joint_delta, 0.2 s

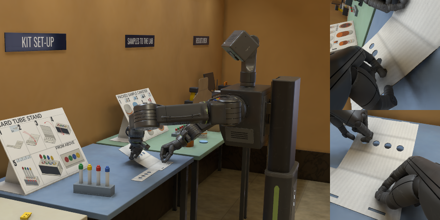R joints 60 55 -94 124 17 -41 109, 449 -72 12, 1 59 -80, 100 -1 1, 0, tips 15 35 103, 14 44 104, 6 37 58, -8 34 51, -18 33 46. L joints 87 33 -109 94 83 -25 -34, 562 34 33, 43 0 -90, 0 100 0, 9, tips 14 -24 91, 15 -53 92, 5 -38 53, -8 -35 47, -18 -35 43. Torso joints 665. Base. Camera -376 1854 605, 39 -91 -16, -92 -40 2

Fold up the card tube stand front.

R498497498497499497500500t497500500i500500501m500500500r500500500l500500501 L484540522592220499693491t500494498i501507497m500500500r499499499l500500500 T496 B500500500
